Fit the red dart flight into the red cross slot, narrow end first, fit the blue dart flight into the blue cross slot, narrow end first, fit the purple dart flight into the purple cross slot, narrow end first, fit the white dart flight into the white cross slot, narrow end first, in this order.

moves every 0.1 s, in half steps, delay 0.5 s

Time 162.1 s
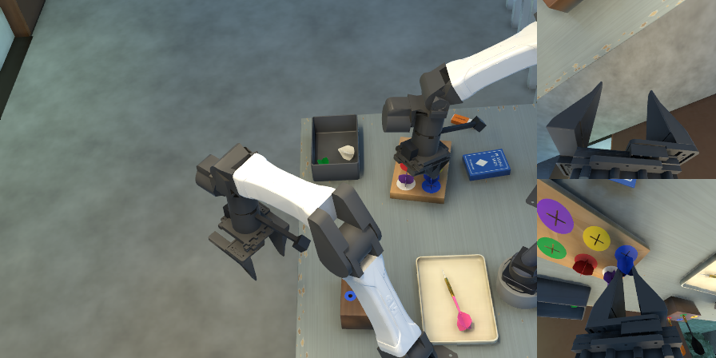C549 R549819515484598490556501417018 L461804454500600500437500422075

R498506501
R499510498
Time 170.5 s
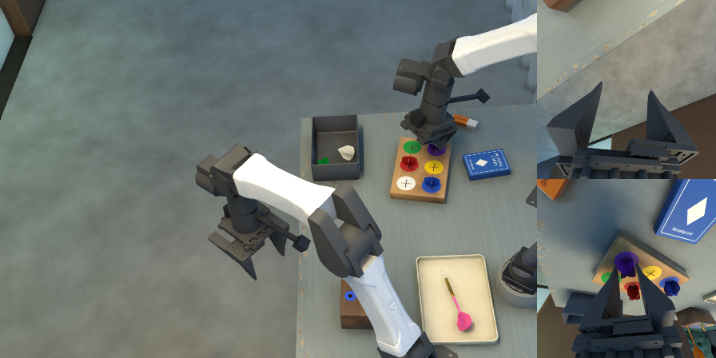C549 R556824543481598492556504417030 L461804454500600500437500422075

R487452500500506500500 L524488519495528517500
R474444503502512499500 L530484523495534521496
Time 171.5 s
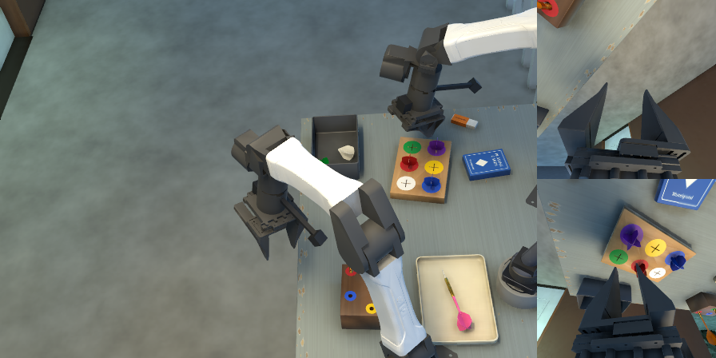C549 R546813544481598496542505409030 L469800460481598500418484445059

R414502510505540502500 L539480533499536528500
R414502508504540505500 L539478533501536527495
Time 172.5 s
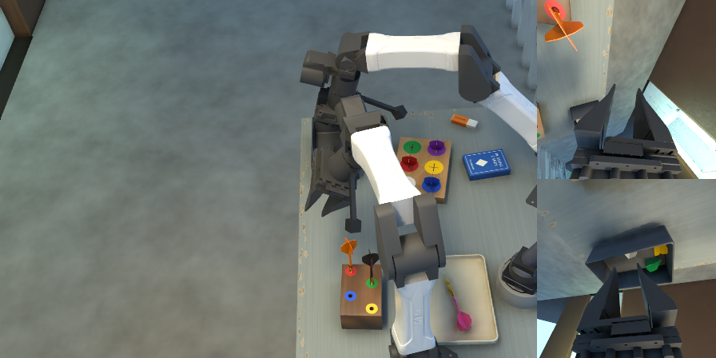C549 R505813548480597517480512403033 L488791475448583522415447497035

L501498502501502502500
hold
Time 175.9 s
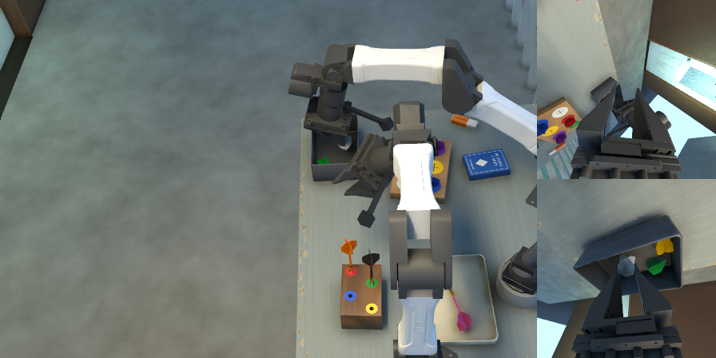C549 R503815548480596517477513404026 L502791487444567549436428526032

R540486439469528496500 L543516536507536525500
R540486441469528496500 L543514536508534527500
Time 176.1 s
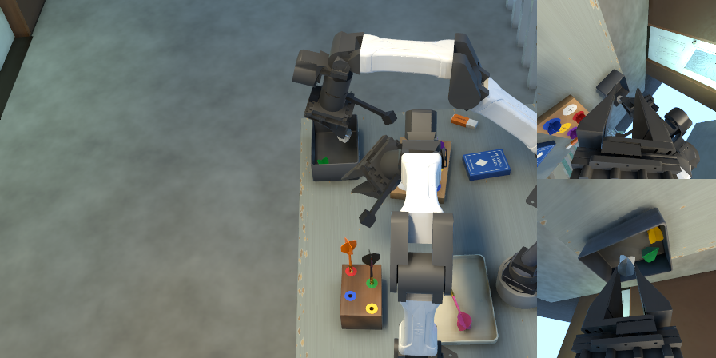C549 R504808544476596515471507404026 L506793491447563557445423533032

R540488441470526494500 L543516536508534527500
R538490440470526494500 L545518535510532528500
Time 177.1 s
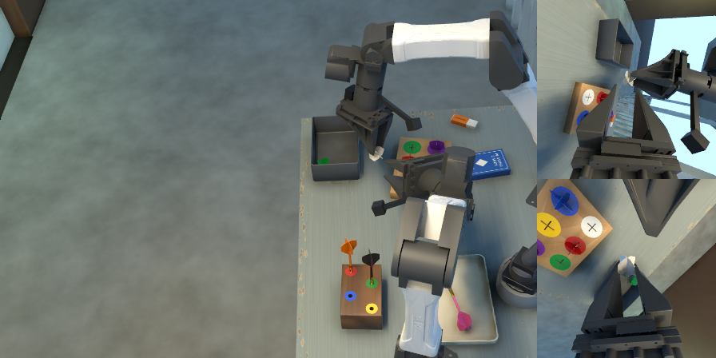C549 R521802520480596481438473427026 L526800507465534587501407537032

L495502510499510496500
L486504520497518492500
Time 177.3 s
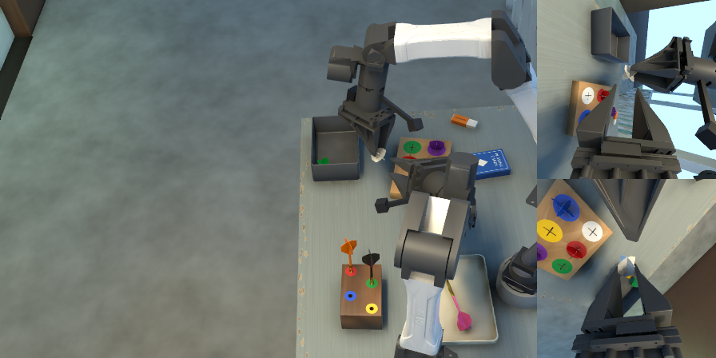C549 R521802520480596481437472427026 L528802509468531590508407535032

L481504530497520491500
L476504534497518492500
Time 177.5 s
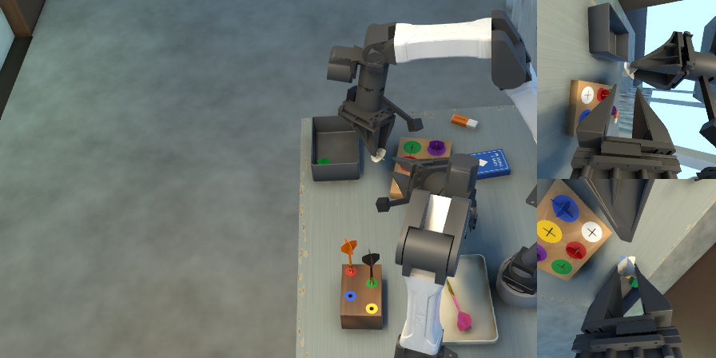C549 R521802520480596480437472428026 L529801509468530590509407534032

L476504534
L480506528
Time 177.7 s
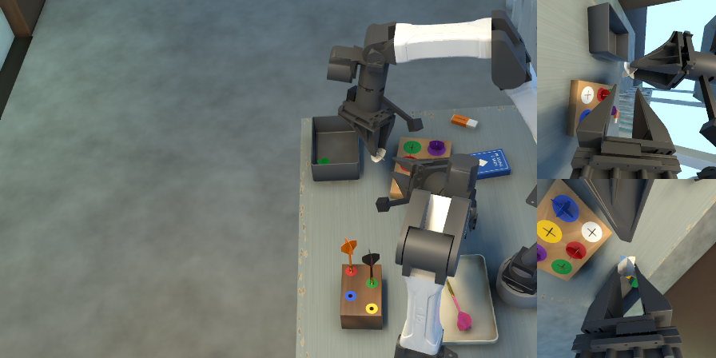C549 R521802520480596480437472427026 L528802510470531590509407535032

L487506517500502500500
R499498498
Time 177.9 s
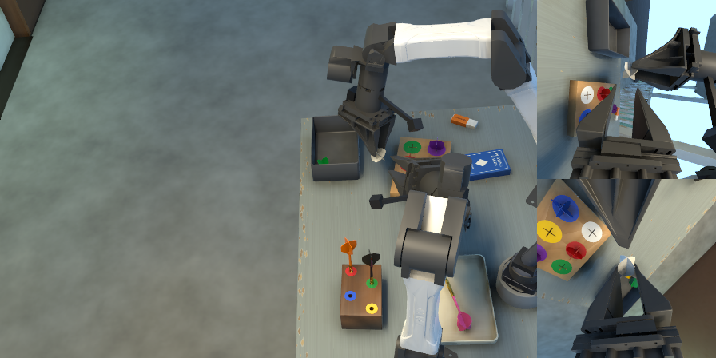C549 R521802520480596480437472427026 L527802512477533592508407535032

hold
hold
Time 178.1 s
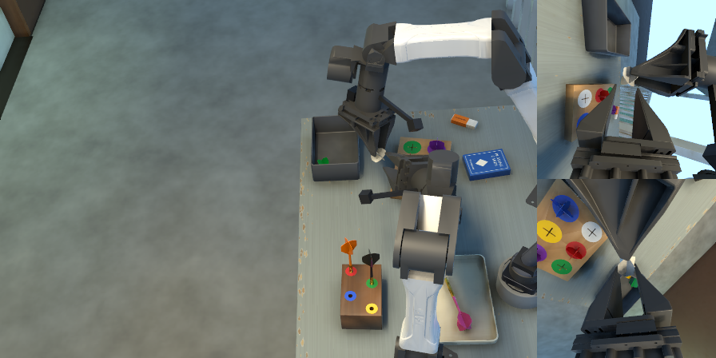C549 R521802520480596480437472427026 L524803516482533592508407535032

L497496503500500500497
L496492506
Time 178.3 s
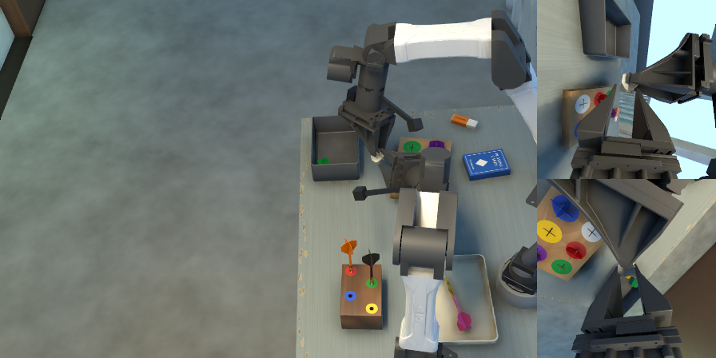C549 R521802520480596480437472427026 L523803517482534592508407535032

L498494505500500500497
hold
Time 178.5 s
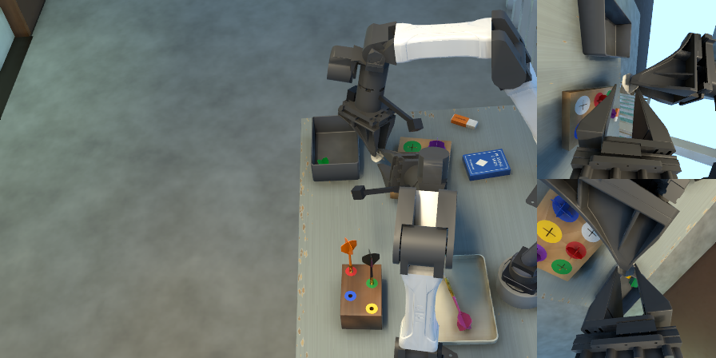C549 R521802519480596480437472428026 L523803518482534593508407535032

L500500500500500500497
hold
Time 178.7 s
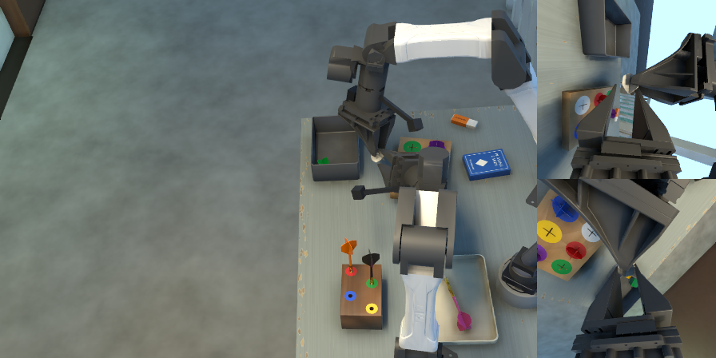C549 R521802519480596480437472427026 L522803518482533593508407535029

L500500500500500500497
hold
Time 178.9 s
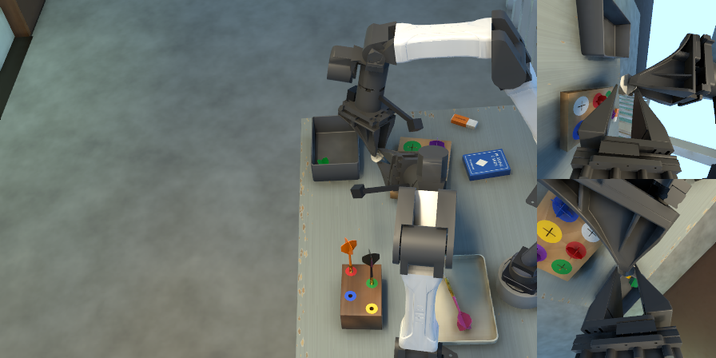C549 R521802519480596480437472427026 L522802518482533593508407535026

L500498500500502500497
hold
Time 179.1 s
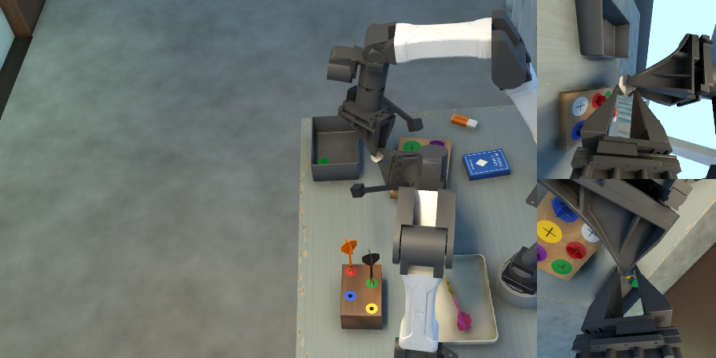C549 R521802519480596480437472427026 L522802518482533593508407535023

L501498502500500500497
hold
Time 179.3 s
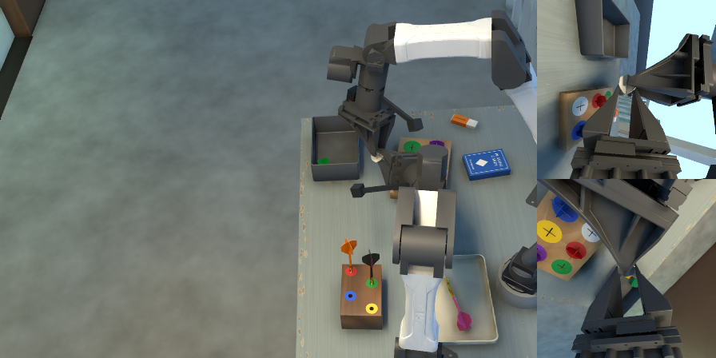C549 R521802519480596480437472427026 L522803518482534592508407535020

hold
hold
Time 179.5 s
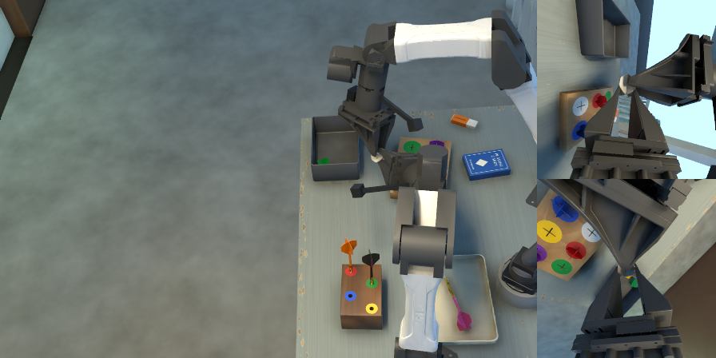C549 R521802520480596480437472427026 L522803518482534592508407536018

hold
R501498497498500501515
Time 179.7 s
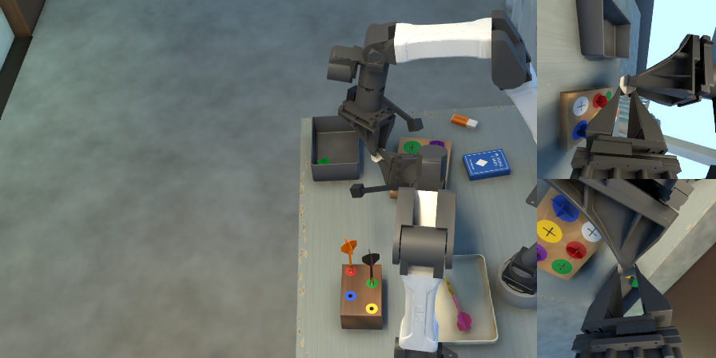C549 R521802520480596480437472427026 L522803518482534592508407536017

hold
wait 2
R501490502500500500500 L503498497500502500500
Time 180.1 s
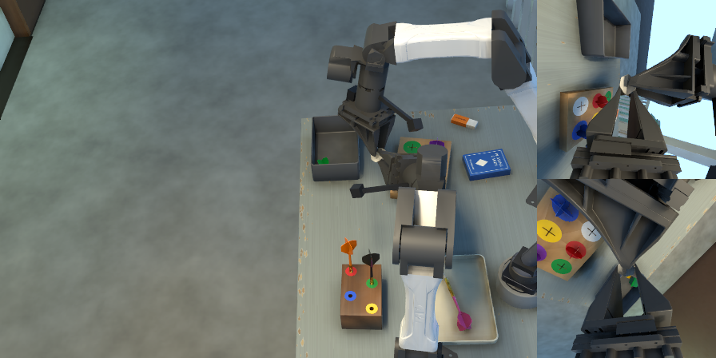C549 R521802520480596480437472427026 L522803518482534592508407536017

R504474505 L507496491497502497500
R516464520 L510498488488504491500
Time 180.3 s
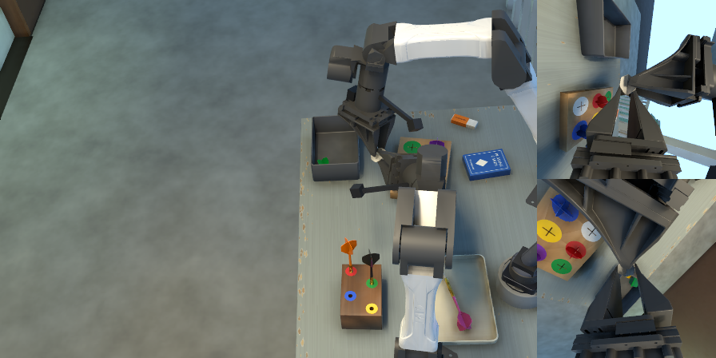C549 R521802520480596480437472428037 L522803518482534592508407536017

R533462545504500499500 L516504492477504483500
R551474571506500498500 L520508497470506477500
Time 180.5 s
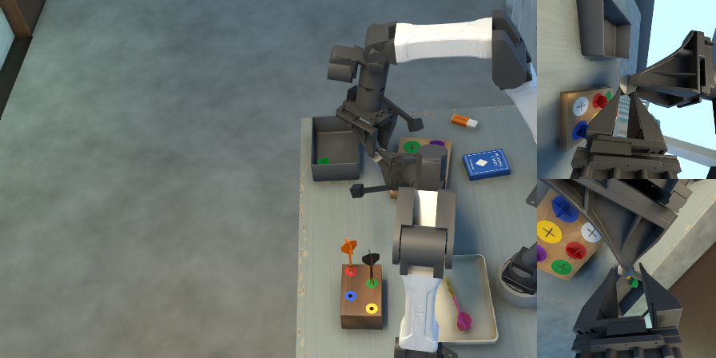C549 R521802519480596480437472428041 L522803518482534592508407536017

R560492585506498498500 L519512500469504473500
R566508595506498498500 L517514500469502473500
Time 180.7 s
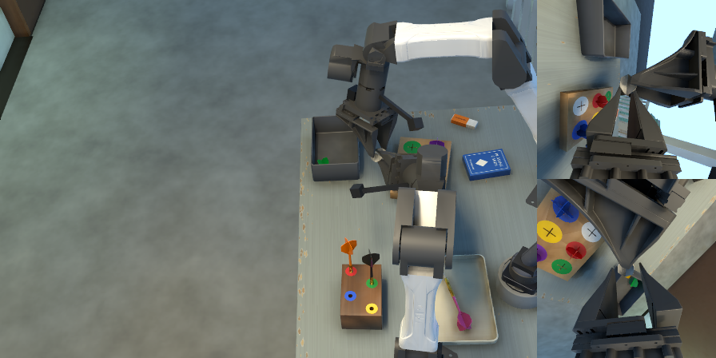C549 R521800520480596480437472428041 L523802518483534592507407536017

R570514600508498497500 L515512501467500474500
R571516602508498497500 L518512502467500474500
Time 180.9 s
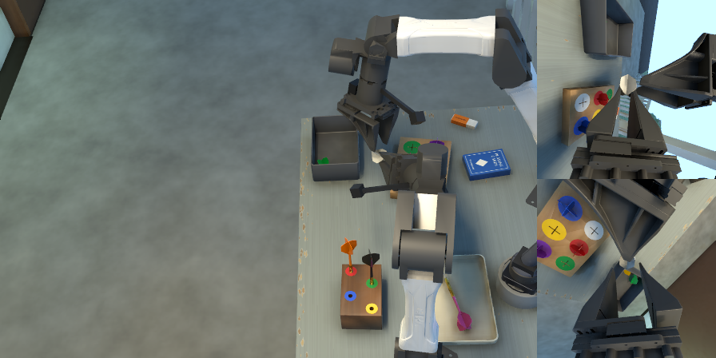C549 R524796523480596481437472427041 L524802517486541590503409542017

R568514599506498498500 L517512500467498474500
R558512585505498496500 L517512500467496474500
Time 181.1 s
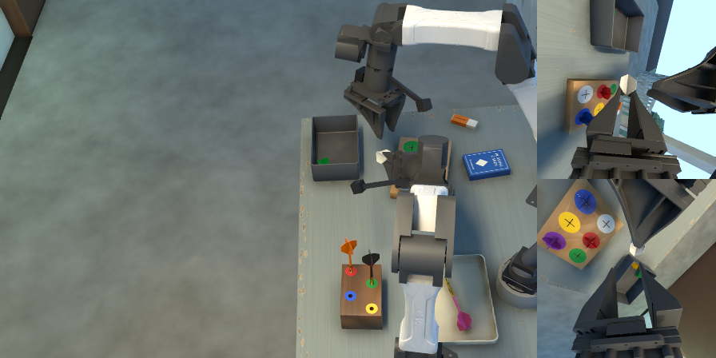C549 R529795531481597483437474427041 L526804517491551585497414551017

R545508565 L515510501467494474500
R528506541 L515510499467492474500
